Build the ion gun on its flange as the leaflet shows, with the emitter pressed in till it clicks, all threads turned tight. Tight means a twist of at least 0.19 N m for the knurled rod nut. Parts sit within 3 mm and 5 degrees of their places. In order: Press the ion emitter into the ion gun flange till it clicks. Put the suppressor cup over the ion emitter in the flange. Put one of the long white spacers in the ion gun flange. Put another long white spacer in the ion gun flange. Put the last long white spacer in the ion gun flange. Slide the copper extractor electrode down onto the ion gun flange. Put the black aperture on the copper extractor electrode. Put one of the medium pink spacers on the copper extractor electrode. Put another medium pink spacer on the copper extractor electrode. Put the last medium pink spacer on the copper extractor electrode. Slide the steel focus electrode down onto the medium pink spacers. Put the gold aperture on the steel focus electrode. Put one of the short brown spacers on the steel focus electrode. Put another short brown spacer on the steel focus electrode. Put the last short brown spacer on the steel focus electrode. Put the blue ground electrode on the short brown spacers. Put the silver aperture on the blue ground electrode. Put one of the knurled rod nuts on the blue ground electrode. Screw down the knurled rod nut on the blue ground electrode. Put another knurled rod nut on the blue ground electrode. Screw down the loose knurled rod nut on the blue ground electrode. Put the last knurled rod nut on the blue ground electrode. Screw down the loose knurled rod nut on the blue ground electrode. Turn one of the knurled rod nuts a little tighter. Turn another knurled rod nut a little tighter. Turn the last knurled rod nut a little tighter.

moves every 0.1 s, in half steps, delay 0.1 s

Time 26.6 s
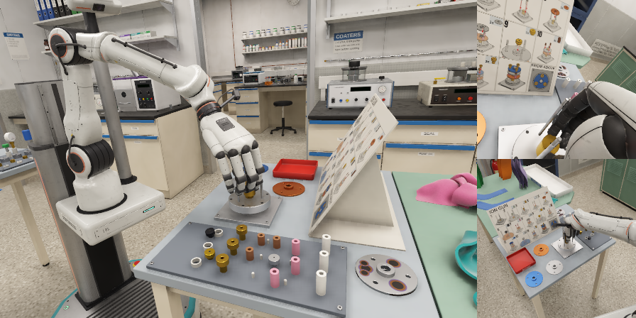C519 R498572416511599508555500416021t521546676i530592678m506585676r483585673l461587655e375477469

R496508500
R498504500
hold
hold
R498500500t502511497i499489497
Rt501504499i500496499
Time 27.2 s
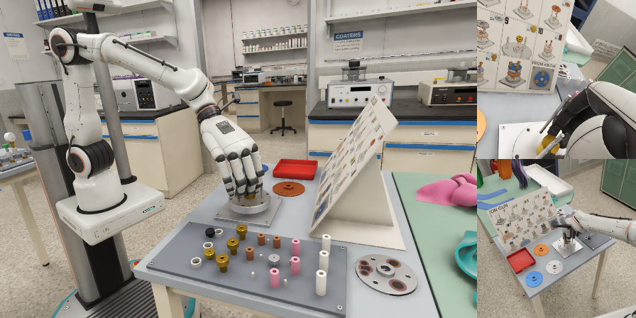C519 R498573416512599508555500416021t521546676i530592678m506585676r483585673l461587655e376477469

Rt500499500i500501500m500501500r500501500l500501500
Rt500499500i500501500m500502500r500502500l500502500
R498500498t500498500i500502500m500503500r500503500l500503500
Rt500498500i500502500m500503500r500503500l500503500
Rt501497500i500504500m500504500r500504500l500504500
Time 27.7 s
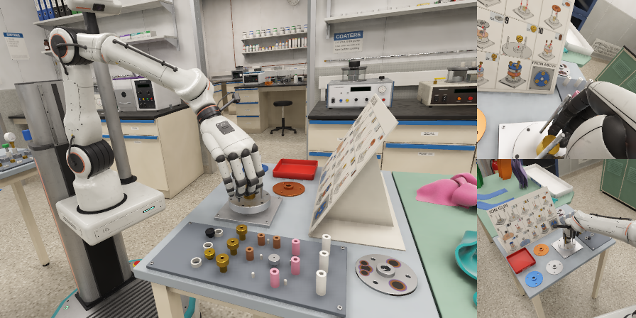C519 R498573416512599508555500416026t521544676i530594678m506587676r483587673l461589655e376477469

Rt501497500i500502500
Rt500497500m500504501r500505500l500505500
R498492500t500497500i500499499m500503501r500506500l500506500
R498478500i500499500m500503502
R498452500t500498501i500499500m500502501
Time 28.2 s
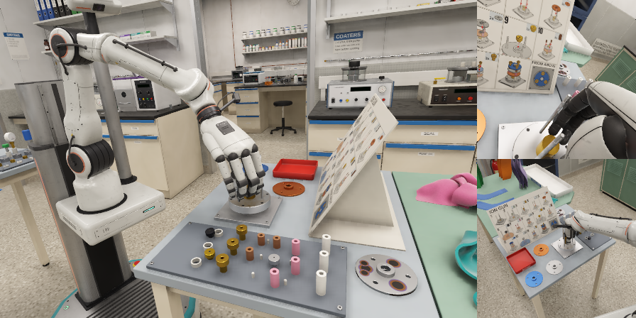C519 R498573416512599508555500416034t521539676i530596678m506593677r483593673l461596655e376477469

R498424500m500502501
R498408500m500501500
R498404500
R498418500
R500444500
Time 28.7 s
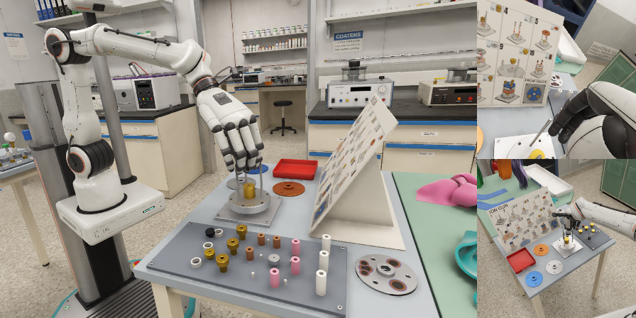C519 R498553416512599508555500416037t521537677i530596678m506595678r483596673l461599655e371476470

R500470500
R498488498
hold
hold
hold
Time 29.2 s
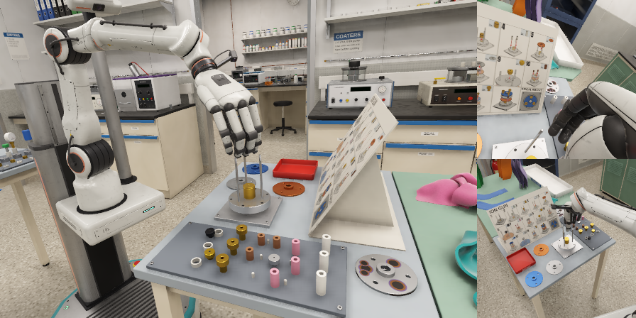C519 R498545416512599508555500416037t521537677i530596678m506595678r483596673l461599655e370476470

R498498500500502500500t500499500i500502501m500501500
Rt500488502i501515503m500509502r500493496l500499499
Rt500469503i502534503m501526503r501473479l504481493
Rt501458500i503540500m502538502r503460448l509461471
Rt501462496i503534495m503540498r503472436l509460446
Rt500477496i502519496m502528497r502491449l504480446
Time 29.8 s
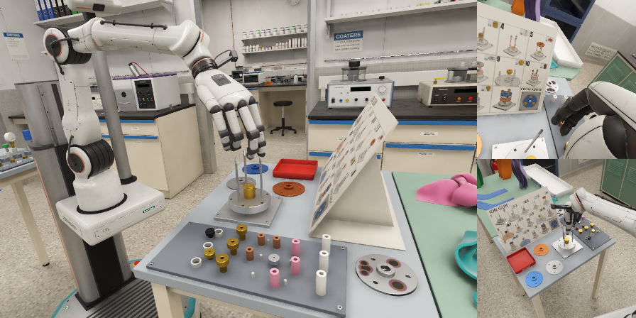C519 R498545416512599508554500416097t521508680i532630682m507621681r484565646l466575644e371476470

Rt500489497r500502477l501496466
R498500500r500502493l500501485
Rr500500497
Rr500500498l500501496
hold
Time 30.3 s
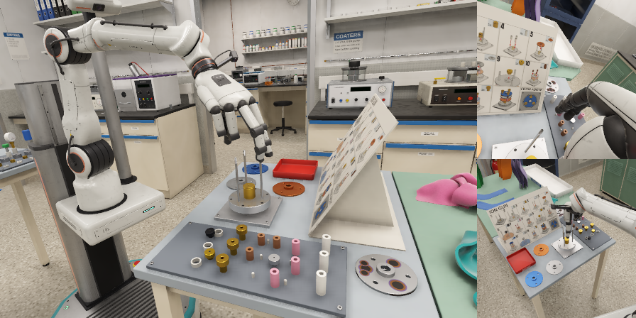C519 R498546416512599508554500416136t521484675i534649677m509649678r486557595l470555587e371476470

R498496500t500508502i500493501m500498500
R500484498t500514502i500488501m500492500
R503470492t500516501i500485501m500488500
R513464479t500511500i500488500m500488500
R524468466498500502500t500510500i500488500m500488500
R533486456496502502500t500512500i500488500m500488500
